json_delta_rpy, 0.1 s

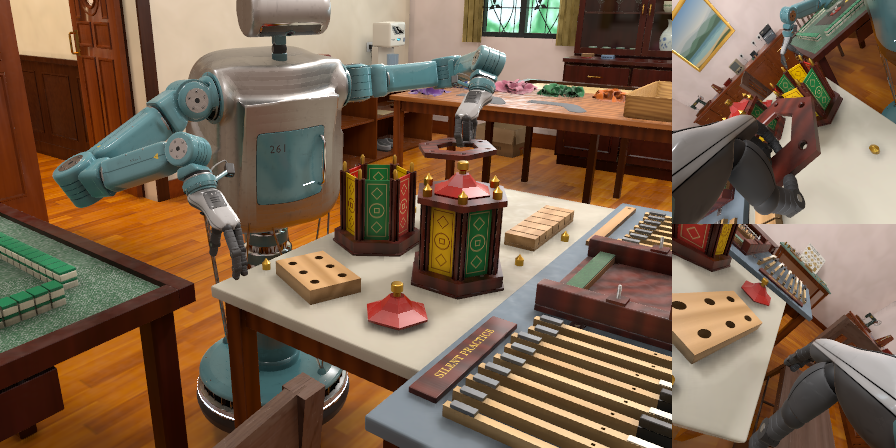R 474 -346 69, -1 0 -100, 100 0 -1, 96, tips 15 -12 123, 21 106 124, 4 106 125. L 442 327 188, 0 1 -100, -43 90 1, 21, tips 16 -22 107, 17 -71 108, 6 -45 63. Base. Camera 1496 -813 544, -77 54 -34, 58 81 -1

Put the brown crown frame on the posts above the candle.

{"left": {"position": {"x": 0.4, "y": -21.3, "z": 8.0}, "rotation": {"roll": -0.1, "pitch": -0.2, "yaw": -3.6}, "grip": 0.06}}
